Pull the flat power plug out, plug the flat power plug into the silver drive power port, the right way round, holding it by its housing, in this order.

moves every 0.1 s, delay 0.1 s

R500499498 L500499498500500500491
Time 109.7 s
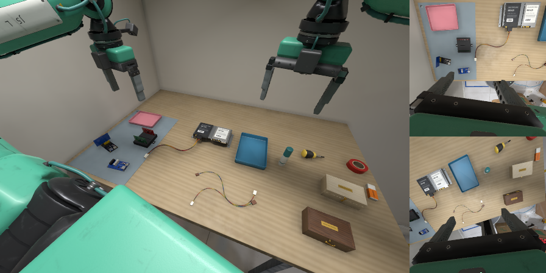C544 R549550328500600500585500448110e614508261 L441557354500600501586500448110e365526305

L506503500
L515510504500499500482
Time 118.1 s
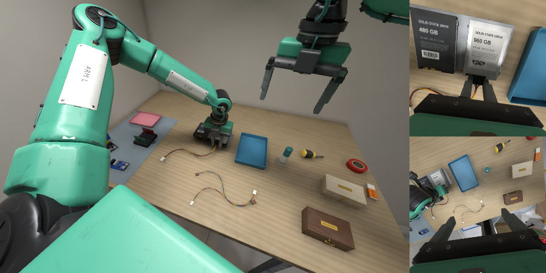C544 R549550329500600500585500448110e613508262 L513625366500600499594500465023e436520354

L500498497
hold
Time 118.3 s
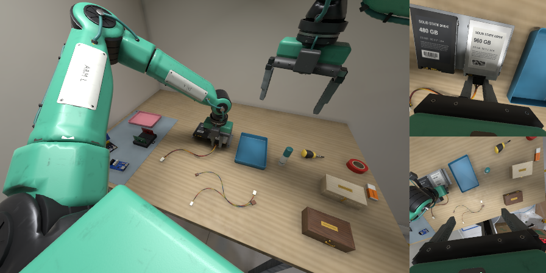C544 R549550328500600500585500448110e613508261 L513625366500600500594500465023e436519354

hold
L500498497500500500521
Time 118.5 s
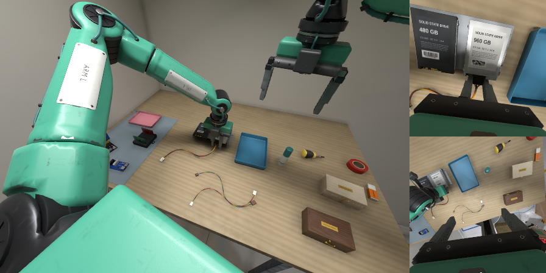C544 R549550328500600500585500448110e613508261 L513625365500600500594500465023e436519353

hold
L500498498
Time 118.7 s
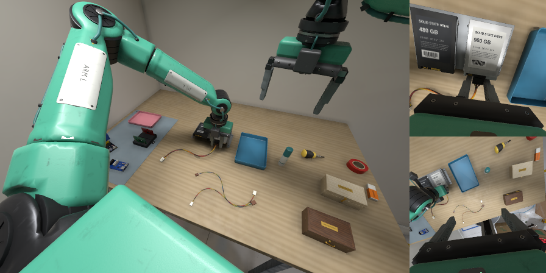C544 R549550328500600500585500448110e613508261 L513625365500600500594500465040e436519353

hold
L500498499
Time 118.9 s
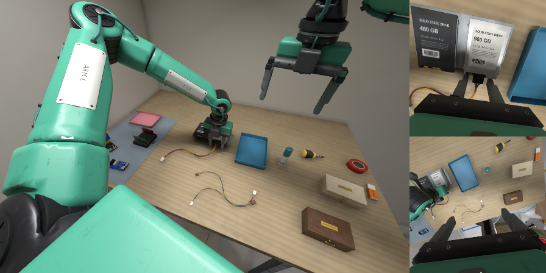C544 R549550328500600500585500448110e613508261 L513625365500600500594500465044e436519354

L500491499
L500481499
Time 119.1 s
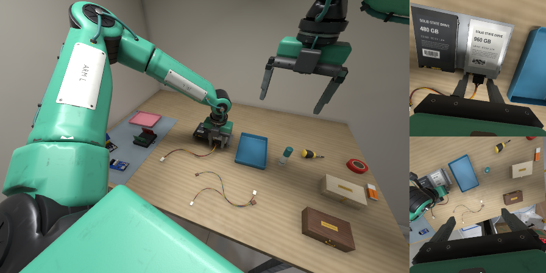C544 R549550328500600500585500448110e613508261 L513624365500600500594500465044e436519353

L500468497
L499458495
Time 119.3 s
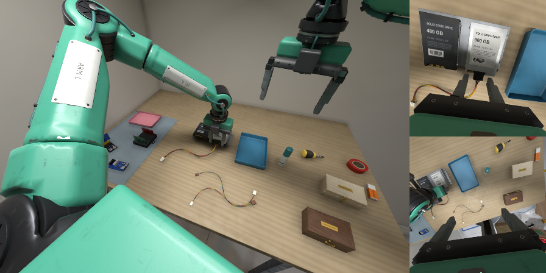C544 R549550328500600500585500448110e613508261 L513619365500600500594500465044e434517352

L499453494
L499453494
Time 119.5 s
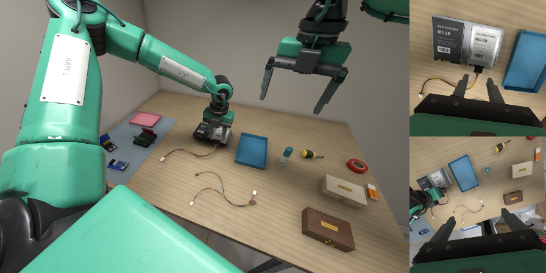C544 R549550328500600500585500448110e613508261 L512609364500600500594500465044e431513350

L499463494
L499474495
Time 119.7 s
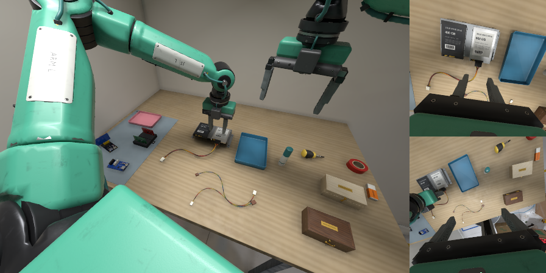C544 R549550328500600500585500448110e613508261 L512600363500600500594500465044e428509347

L500486497
hold
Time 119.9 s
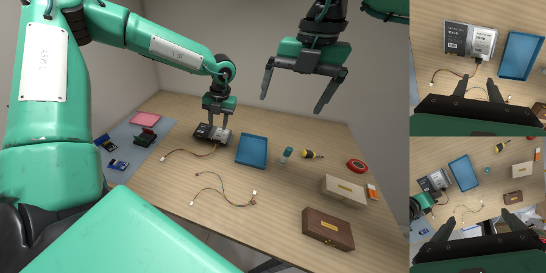C544 R549550328500600500585500448110e613508261 L512595363500600500593500465044e427507345

hold
hold
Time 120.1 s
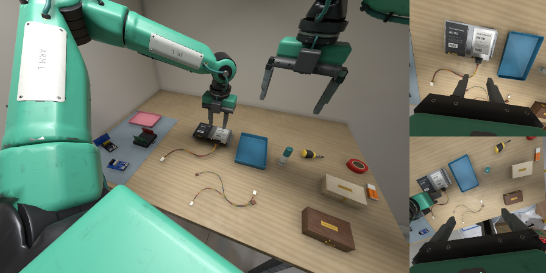C544 R549550328500600500585500448110e613508261 L512595363500600500594500465044e427507345

hold
L500499498
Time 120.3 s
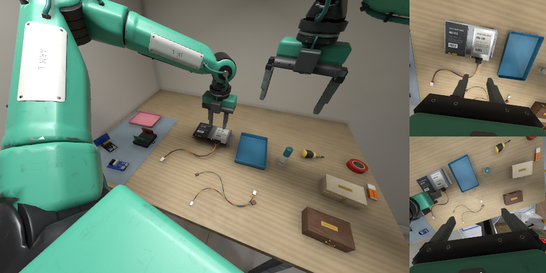C544 R549550328500600500585500448110e613508261 L512595363500600500594500465044e427507345

hold
hold
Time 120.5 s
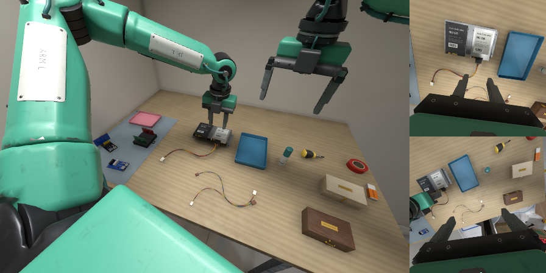C544 R549550328500600500585500448110e613508261 L512595362500600500594500465044e427507345

hold
hold
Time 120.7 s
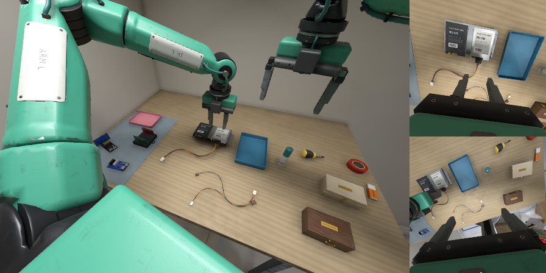C544 R549550328500600500585500448110e613508261 L512595362500600500594500465044e427507345

hold
hold
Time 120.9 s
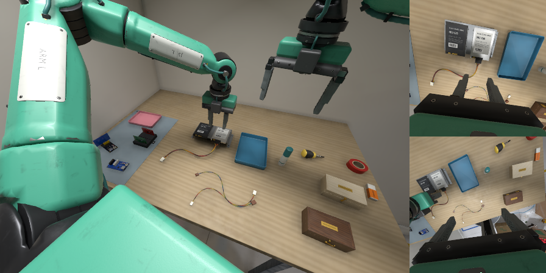C544 R549550328500600500585500448110e613508261 L512595362500600500594500465044e427507345

done
